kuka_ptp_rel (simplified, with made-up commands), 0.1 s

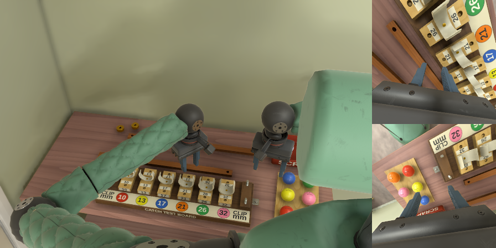R joints 75 39 -92 122 -106 87 -70, 603 -66 137, 0 -1 -100, 44 90 -1, 67. L joints 48 40 -61 109 60 -98 87, 705 167 61, -1 0 -100, -49 87 0, 38. Torso joints 811. Base. Camera -149 222 1022, 74 -4 -67, -6 -100 -1

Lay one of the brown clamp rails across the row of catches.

R: PTP_REL {A1 0.19, A2 -0.52, A3 -0.19, A4 -0.19, A5 0.03, A6 0.09, A7 -2.05}
R: GRIP(43.7)
L: PTP_REL {A1 -0.91, A2 0.77, A3 2.43, A4 -2.06, A5 0.30, A6 0.11, A7 6.21}
